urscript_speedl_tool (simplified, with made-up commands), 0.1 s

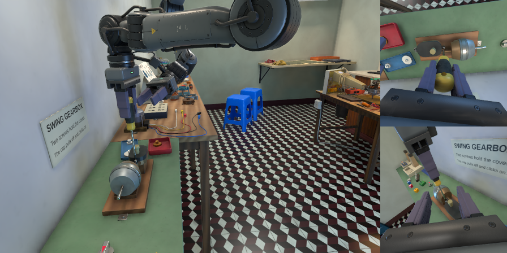R -149 176 733, -44 30 -85, -86 12 49, 52. L -180 177 618, -1 100 0, -23 0 -97, 30. Base. Camera 409, -2 35 94, 100 4 0

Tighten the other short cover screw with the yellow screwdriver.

right: speedl(in_tool([0.012, -0.020, 0.016, 0.38, 0.08, -0.50]), a=5)
right: rq_move(114)
left: speedl(in_tool([0.000, 0.000, 0.000, 0.00, 0.03, -1.96]), a=5)
left: rq_move(254)
set_base([0.000, 0.000, 0.00])
